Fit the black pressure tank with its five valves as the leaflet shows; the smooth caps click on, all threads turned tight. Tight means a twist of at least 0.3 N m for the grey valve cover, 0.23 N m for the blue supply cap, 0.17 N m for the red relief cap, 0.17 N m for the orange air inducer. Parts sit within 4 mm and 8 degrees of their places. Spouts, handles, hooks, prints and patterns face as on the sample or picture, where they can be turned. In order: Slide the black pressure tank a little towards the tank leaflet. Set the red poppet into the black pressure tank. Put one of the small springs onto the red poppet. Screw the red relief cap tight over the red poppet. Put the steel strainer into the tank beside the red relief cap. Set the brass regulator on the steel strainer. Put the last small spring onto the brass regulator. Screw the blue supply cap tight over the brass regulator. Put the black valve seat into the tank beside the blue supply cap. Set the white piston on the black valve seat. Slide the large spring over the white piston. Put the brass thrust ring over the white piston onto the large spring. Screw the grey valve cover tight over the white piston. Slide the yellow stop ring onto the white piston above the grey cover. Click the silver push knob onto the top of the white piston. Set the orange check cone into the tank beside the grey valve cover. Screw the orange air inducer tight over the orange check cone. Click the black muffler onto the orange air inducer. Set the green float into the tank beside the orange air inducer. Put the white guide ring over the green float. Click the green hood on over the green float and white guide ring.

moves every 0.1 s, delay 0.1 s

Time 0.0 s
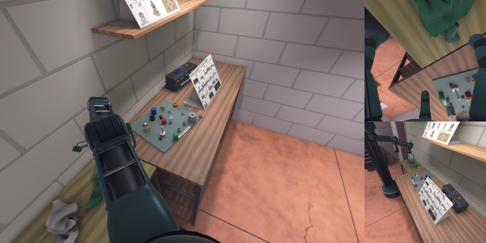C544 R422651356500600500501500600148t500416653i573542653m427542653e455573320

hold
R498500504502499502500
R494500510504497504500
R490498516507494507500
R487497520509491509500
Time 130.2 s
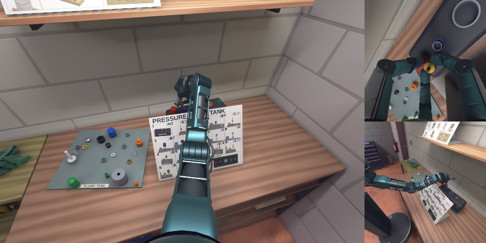C544 R501624420482591536540541418017t500487650i516509653m483510652e509602323

R509512502
R502504500
hold
R500500500
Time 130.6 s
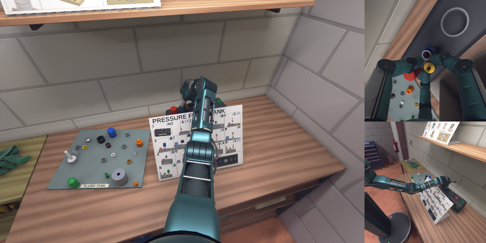C544 R505629421482591537540541418017t500487650i516509653m483510652e512602323

hold
hold
hold
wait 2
R500500499500501500500
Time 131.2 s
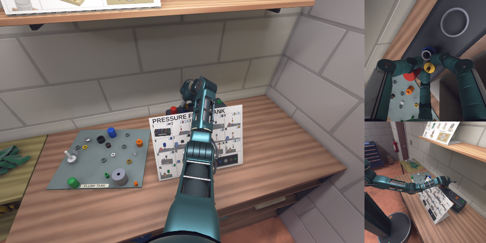C544 R505629421482591537540541418017t500487650i516509653m483510652e512602323

hold
hold
hold
hold
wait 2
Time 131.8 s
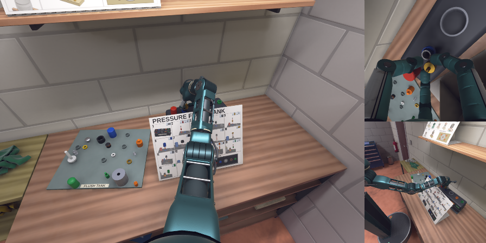C544 R505629421482591537539541417017t500487650i516509653m483510652e512602323

hold
R496502507
R492505513
R492508513
R496510508
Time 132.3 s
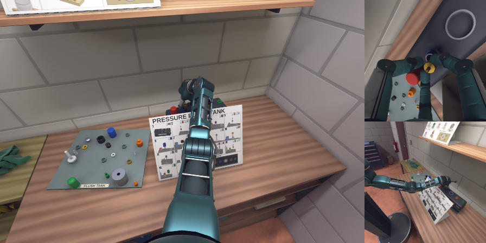C544 R503631425482591536539540417017t500487650i516509653m483510652e510598325

R499510504
R500510501
R500507500
hold
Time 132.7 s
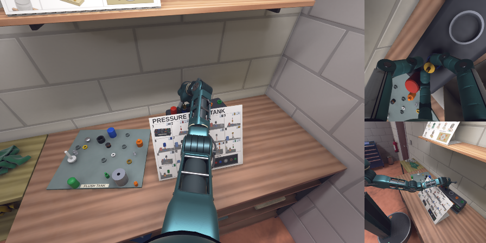C544 R503635426482591537539541417017t500487650i516509653m483510652e510597325

R500500500
hold
hold
hold
hold
R500501500
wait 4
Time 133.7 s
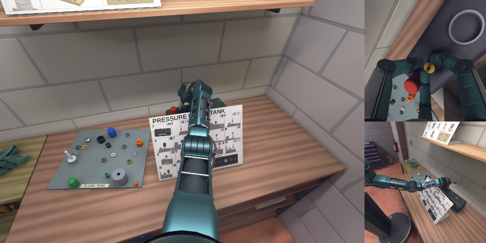C544 R503635426482591537539541417017t500487650i516509653m483510652e510598325

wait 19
Rt500498501i495497498m505497498
Rt500492502i500500499m500500499
R500500500500501500500t500488502i505503500m495503500
Rt500490501i506504500m495503500
Ri506504500m495503501
R500500500500501500500i503502500m498501500
